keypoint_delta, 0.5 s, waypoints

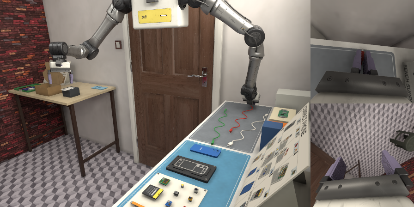R -522 244 1181, -4 98 -17, -86 -12 -50, 94. L 633 486 1418, 47 62 63, 80 0 -60, 10. Base. Camera 523, -1 32 95, 100 5 0

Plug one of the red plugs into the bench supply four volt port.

R500500500 L482420503541500434571500434 B500500500
